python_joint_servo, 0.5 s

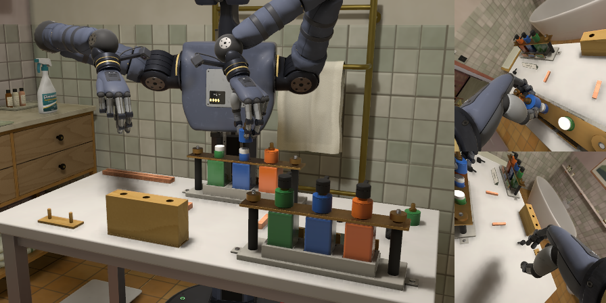R joints 135 64 -124 124 92 -53 29, 471 -210 1042, 0 0 -100, 86 51 0, 39, tips 15 20 124, 24 73 125, 6 74 126, -10 41 66, -22 39 60. L joints 142 14 -125 123 98 -76 132, 435 90 1029, 0 0 -100, -78 -62 0, 27, tips 15 -26 124, 24 -68 125, 6 -70 125, -10 -43 56, -22 -42 51. Torso joints 643. Base. Camera 1655 211 1277, -96 -13 -24, -13 99 0
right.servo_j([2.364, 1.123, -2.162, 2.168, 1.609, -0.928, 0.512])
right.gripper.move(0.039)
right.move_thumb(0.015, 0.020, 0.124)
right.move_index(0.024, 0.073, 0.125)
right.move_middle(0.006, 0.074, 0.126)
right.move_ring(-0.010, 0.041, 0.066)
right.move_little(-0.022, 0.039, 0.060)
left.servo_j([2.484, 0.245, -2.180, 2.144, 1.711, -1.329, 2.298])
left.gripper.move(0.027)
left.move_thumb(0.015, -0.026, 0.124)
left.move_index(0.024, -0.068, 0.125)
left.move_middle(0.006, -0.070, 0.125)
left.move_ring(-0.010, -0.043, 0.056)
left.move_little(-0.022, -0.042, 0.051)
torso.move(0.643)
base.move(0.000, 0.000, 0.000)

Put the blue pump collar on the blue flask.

right.servo_j([2.365, 1.126, -2.162, 2.171, 1.608, -0.929, 0.512])
right.move_ring(-0.010, 0.040, 0.066)
right.move_little(-0.021, 0.039, 0.059)
left.servo_j([2.379, 0.218, -2.117, 2.069, 1.794, -1.514, 2.514])
left.gripper.move(0.012)
left.move_thumb(0.016, -0.038, 0.120)
left.move_index(0.023, -0.062, 0.123)
left.move_middle(0.006, -0.064, 0.123)
